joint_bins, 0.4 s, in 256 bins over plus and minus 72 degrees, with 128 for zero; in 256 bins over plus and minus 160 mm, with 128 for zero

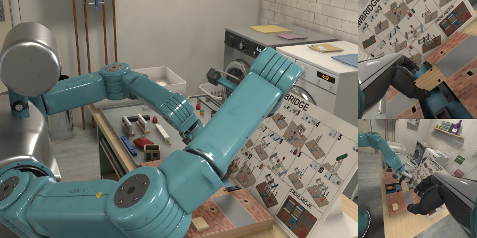R joints 139 57 -91 77 133 -90 -6, 506 -276 294, -26 27 -93, 71 70 1, 38, tips 15 20 124, 21 74 126, 4 73 125. L joints 114 8 -93 87 64 -81 83, 590 -36 62, -2 -3 -100, -100 0 2, 64, tips 15 -7 125, 21 -86 125, 4 -86 125. Torso joints 178. Base. Camera 110 -966 673, 35 85 -39, 93 -37 1

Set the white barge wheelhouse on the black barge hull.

128 128 128 128 128 128 128 101 128 128 128 128 128 128 128 128 128 130 152 129 137 132 136 108 98 128 124 128 128 133 128 128 135 128 128 128 128 128
